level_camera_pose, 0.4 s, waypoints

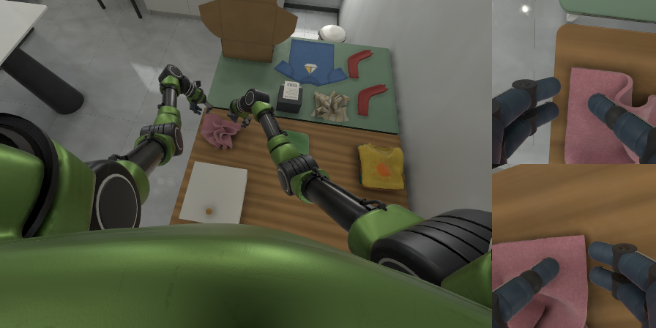R -33 820 535, -4 100 9, 93 7 -35, 23, tips 0 -21 145, 12 20 147, -12 20 147. L -217 822 601, 7 100 5, 98 -6 -16, 23, tips 0 20 146, 12 -19 147, -12 -20 147. Base. Camera 871, 0 93 36, 100 0 0
R492705384496600509593507465023t500500500i500500500m500500500 L446705400507600505598494484023t500500500i500500500m500500500 B500500500

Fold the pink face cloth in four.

R491713383496600509593507465024 L448713400507600505598494484023t500501500
